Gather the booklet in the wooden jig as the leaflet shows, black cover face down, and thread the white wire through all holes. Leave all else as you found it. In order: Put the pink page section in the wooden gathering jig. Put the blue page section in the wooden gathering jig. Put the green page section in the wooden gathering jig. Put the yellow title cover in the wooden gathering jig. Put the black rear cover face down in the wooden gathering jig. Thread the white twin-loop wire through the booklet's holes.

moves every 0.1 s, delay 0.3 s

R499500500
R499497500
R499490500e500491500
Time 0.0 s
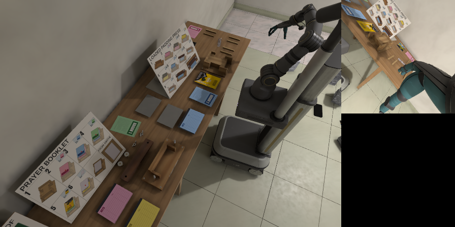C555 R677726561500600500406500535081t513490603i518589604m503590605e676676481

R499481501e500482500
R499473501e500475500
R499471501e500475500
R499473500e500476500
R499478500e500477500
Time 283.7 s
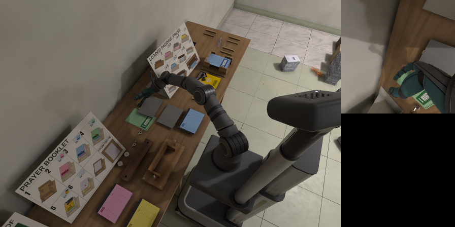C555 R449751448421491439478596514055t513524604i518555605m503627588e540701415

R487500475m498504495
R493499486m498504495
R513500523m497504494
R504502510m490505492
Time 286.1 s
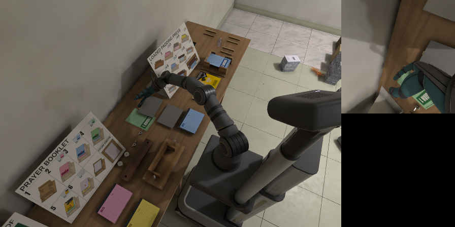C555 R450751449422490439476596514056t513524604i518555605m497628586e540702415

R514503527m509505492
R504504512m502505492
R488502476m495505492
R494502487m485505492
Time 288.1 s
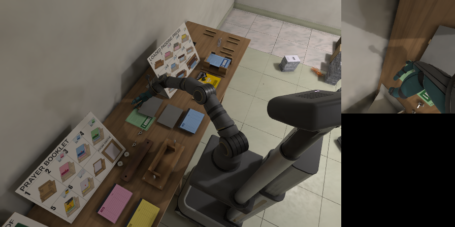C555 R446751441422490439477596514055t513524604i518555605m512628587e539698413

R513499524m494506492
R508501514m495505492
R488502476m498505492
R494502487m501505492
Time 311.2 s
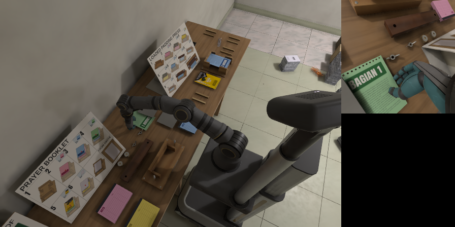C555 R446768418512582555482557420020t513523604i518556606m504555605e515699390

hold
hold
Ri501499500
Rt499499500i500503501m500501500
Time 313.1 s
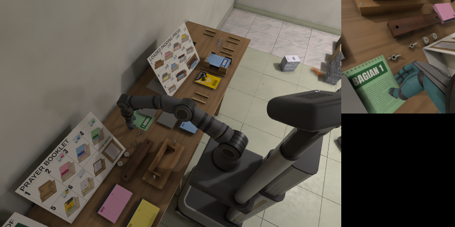C555 R447767418511582556485557419023t512522604i518559604m503556605e516698391

R500499496494507501500
R501499495491509501500
R502500495490509501500
R502501497490509502500
R502501498491509502500
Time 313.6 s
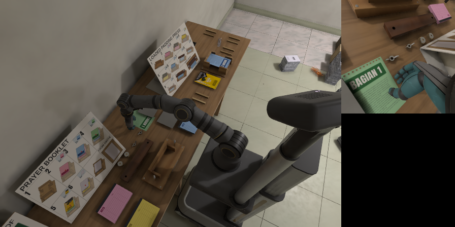C555 R447767417513584553481555418023t512522604i518560604m503556605e516699391

R502501499491508502500
R502501500491508502500
R503502500491508502500
R504503501491509502500
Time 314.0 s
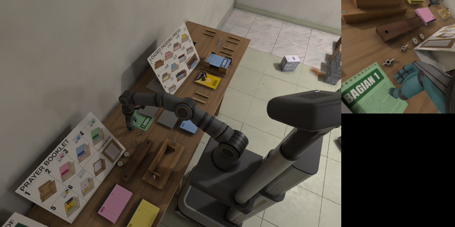C555 R447768415517590540470544415023t512522604i518560604m503556605e517700393

R504504501491508502500
R504504502491509502500
R504505502490511504500
R505505503490514504500
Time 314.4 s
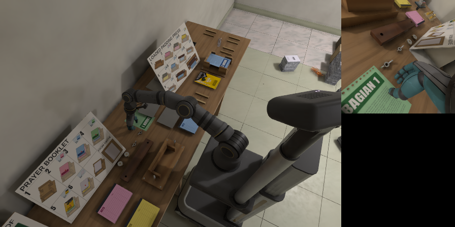C555 R449769415518595526459532414023t512522604i518560604m503556605e518701397

R505504504493510503500
R504502504496505502500
R502501504
R502500505
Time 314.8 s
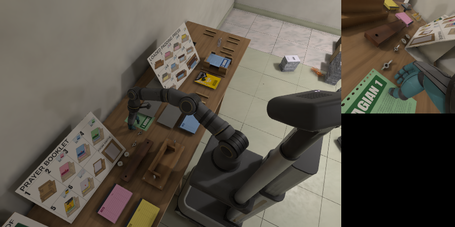C555 R450771415517598512446519418023t512522604i518560604m503556605e522701401

R502500505
R502500504
Rm500499500
Rm500499500
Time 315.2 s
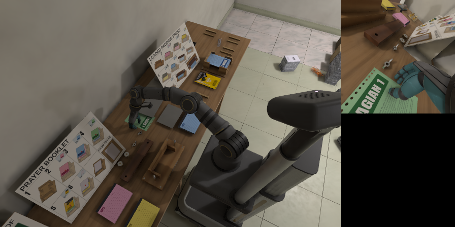C555 R451771417516598509443517419023t512522604i518560604m504555605e524701403

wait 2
R499500500506500496500
R499499499512499493500
R498497497518496493500m500499500
R500494497520493495500
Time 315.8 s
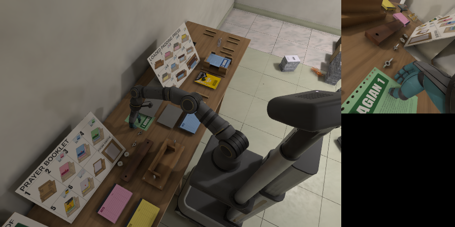C555 R451771417516598509444517419024t512522604i518560604m504557605e524701403

R501492496523491500500
R502491496524491503500
R504491496525489507500e513460482
R504491497524487509500
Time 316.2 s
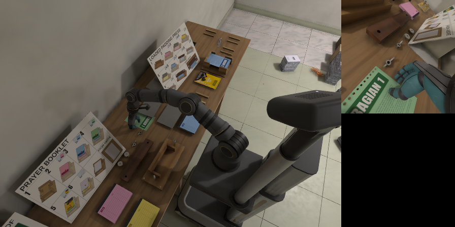C555 R451770417522593529449536422024t512522604i518560604m504558606e521696398

R505492499522484512500
R506493500518482514500m500499500
R506496500514478514500
R506498501511476513500
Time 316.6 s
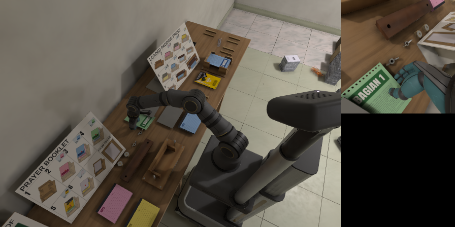C555 R451767416509580559456556430024t512522604i518560604m504558606e525682391

R505500503508472511500
R504500504507472510500
R503500504505480506500
R501500502502491503500
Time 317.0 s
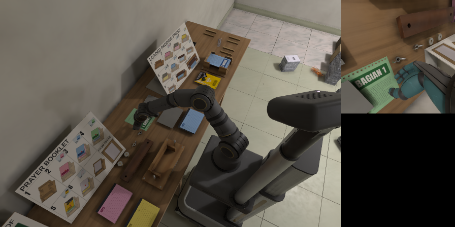C555 R452765417478566572463563431024t512522604i518560604m504557606e533672387

hold
hold
hold
hold
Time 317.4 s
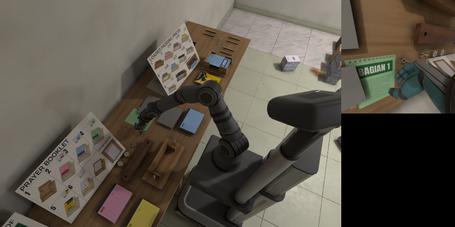C555 R453764418454558567477565428024t512522604i518560604m504557606e539671393

hold
R501500501
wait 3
R497500498493506497500t501501500i500500501m500498500
R493500497486512494500i500498501
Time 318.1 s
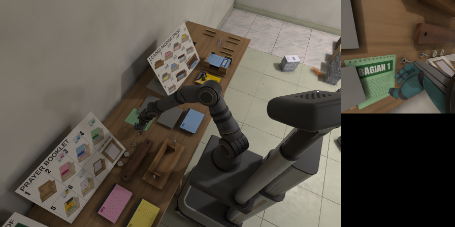C555 R453765418454558567476565427024t512522604i518560604m504557606e539672393

R491500497481517492500i500497501m500499500
R491500497480518492500i500495500
R491501498480518492500t500503499i500498499m500499499
R492502499481517492500t500501501i500498500m500500499
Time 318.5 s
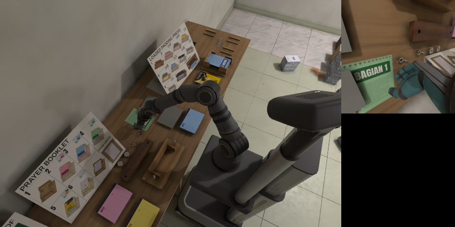C555 R451765417463567564472558423022t513523604i518559605m504555606e538673395

R493503501481517492500t500502500i500498500m500499500
R493504501481517492500t500505499i500495499m500498500
R494505502481517492500t500499500i501500500m500501500
R494505503481518493500i500502500m500501500
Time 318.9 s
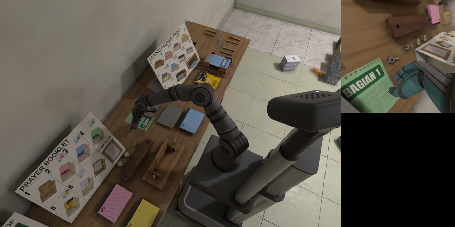C555 R449766416485585551459542419019t513524604i518556605m504555605e534680398

R495506504481518493500
R495507505482517493500
R497508505487511495500
R500508504
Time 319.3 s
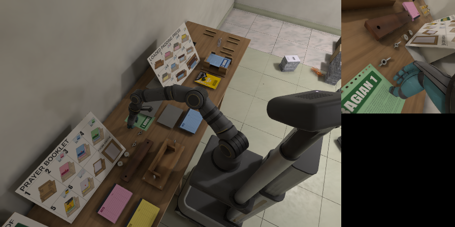C555 R447768416504596529444527421018t513524604i518555605m504555605e528690401

R502505504
R503502504
R502501505
R502501505
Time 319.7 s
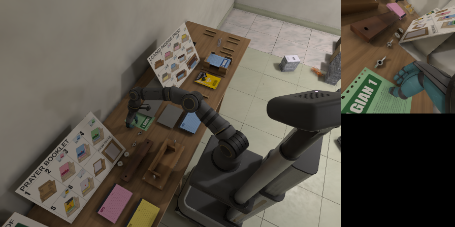C555 R447771417513598514436519426019t513524604i518555605m504555605e525699403

R502501505
R502501504i500499501
R502501503
hold
